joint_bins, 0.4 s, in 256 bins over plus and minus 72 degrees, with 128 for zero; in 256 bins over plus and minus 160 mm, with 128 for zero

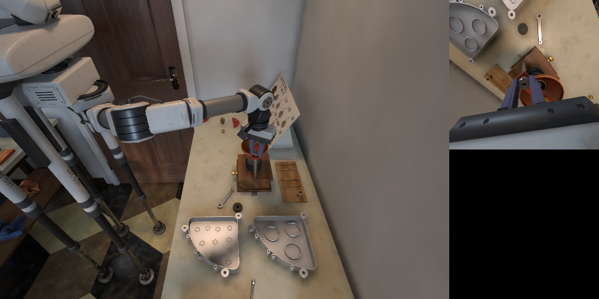R joints 50 111 -101 86 -67 81 151, 802 -68 229, 0 0 -100, -88 47 0, 22. Torso joints 668. Base. Camera 720 -667 786, -4 74 -67, 100 1 -5

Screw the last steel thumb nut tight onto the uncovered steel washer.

128 129 127 128 129 127 147 77 128 128 128 128
